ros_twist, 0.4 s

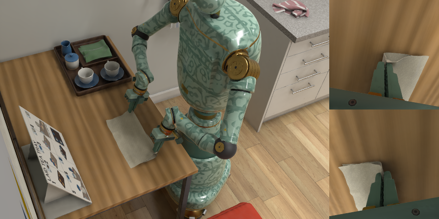R 363 -135 802, 34 1 -94, -94 -4 -34, 2. L 359 138 801, 35 1 -93, 93 4 35, 2. Base. Camera 939 1129 2301, -36 -58 -73, -88 46 6

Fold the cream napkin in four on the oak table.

right_twist: {linear: {x: -0.090, y: -0.004, z: -0.048}, angular: {x: 0.00, y: 0.00, z: 0.00}}
right_gripper: {position: 0.035}
left_twist: {linear: {x: -0.089, y: -0.003, z: -0.048}, angular: {x: -0.01, y: 0.02, z: 0.00}}
left_gripper: {position: 0.035}
cmd_vel: {linear: {x: 0.000, y: 0.000}, angular: {z: 0.000}}
